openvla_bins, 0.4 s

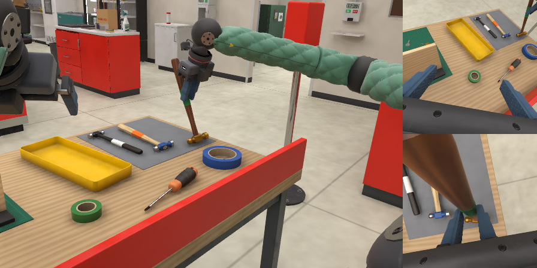R -43 -119 1128, -28 80 53, 66 -24 71, 23. L -256 -42 538, -16 32 94, 99 1 16, 110. Camera 436, 4 -94 -35

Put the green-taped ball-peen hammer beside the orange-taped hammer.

99 139 159 128 128 127 0 128 128 128 128 128 128 255
